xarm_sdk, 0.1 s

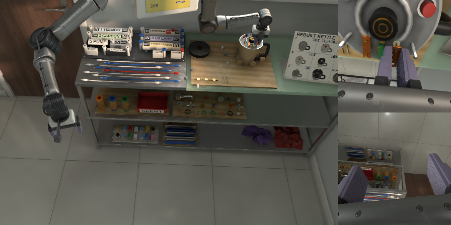R 491 -539 365, 0 0 -100, 0 -100 0, 94. L -3 598 208, 0 0 -100, 30 95 0, 12. Base. Camera 1278 -337 1456, -57 17 -80, 26 97 2
right.set_servo_cartesian([490.5, -539.4, 364.7, 180.0, 0.0, 0.0])
right.set_gripper_position(850)
left.set_servo_cartesian([-2.5, 597.6, 208.1, -180.0, -0.2, 162.6])
left.set_gripper_position(106)
base.move(0.0, 0.0, 0.0)

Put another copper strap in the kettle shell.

right.set_servo_cartesian([490.3, -539.4, 364.8, 180.0, 0.0, 0.0])
left.set_servo_cartesian([-2.8, 598.6, 204.1, -180.0, -0.2, 162.5])
left.set_gripper_position(79)
base.move(0.0, -0.1, 0.0)
